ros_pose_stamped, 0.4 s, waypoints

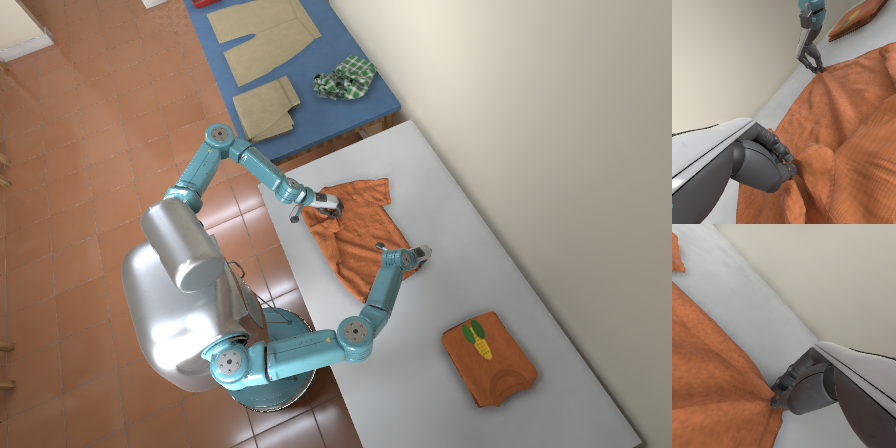R 696 -142 817, 0 0 -100, 100 5 0, 0, tips 14 40 125, 22 49 125, 7 52 126. L 533 159 848, 12 -5 -99, -92 37 -13, 0, tips 19 -46 121, 22 -60 126, 5 -52 123. Base. Camera 347 -535 2118, 12 46 -88, 87 -47 -12
right_pose: {position: {x: 0.6958, y: -0.1424, z: 0.8170}, orientation: {x: -0.689, y: -0.725, z: -0.001, w: 0.001}}
right_gripper: {position: 0.0000}
right_thumb: {thumb_x: 0.0138, thumb_y: 0.0395, thumb_z: 0.1251}
right_index: {index_x: 0.0220, index_y: 0.0494, index_z: 0.1254}
right_middle: {middle_x: 0.0069, middle_y: 0.0522, middle_z: 0.1263}
left_pose: {position: {x: 0.5330, y: 0.1592, z: 0.8478}, orientation: {x: -0.560, y: 0.826, z: -0.056, w: 0.037}}
left_gripper: {position: 0.0000}
left_thumb: {thumb_x: 0.0189, thumb_y: -0.0458, thumb_z: 0.1214}
left_index: {index_x: 0.0222, index_y: -0.0600, index_z: 0.1257}
left_middle: {middle_x: 0.0047, middle_y: -0.0524, middle_z: 0.1230}
base: {forward: 0.0000, left: 0.0000, turn_left: 0.000}

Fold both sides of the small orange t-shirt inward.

right_pose: {position: {x: 0.6959, y: -0.1425, z: 0.8166}, orientation: {x: -0.689, y: -0.725, z: -0.001, w: 0.001}}
right_thumb: {thumb_x: 0.0204, thumb_y: 0.0799, thumb_z: 0.1027}
right_index: {index_x: 0.0171, index_y: 0.0227, index_z: 0.1106}
right_middle: {middle_x: 0.0048, middle_y: 0.0377, middle_z: 0.1181}
left_pose: {position: {x: 0.5368, y: 0.1677, z: 0.8488}, orientation: {x: -0.573, y: 0.816, z: -0.059, w: 0.042}}
left_thumb: {thumb_x: 0.0204, thumb_y: -0.0728, thumb_z: 0.1055}
left_index: {index_x: 0.0192, index_y: -0.0328, index_z: 0.1126}
left_middle: {middle_x: 0.0046, middle_y: -0.0455, middle_z: 0.1197}
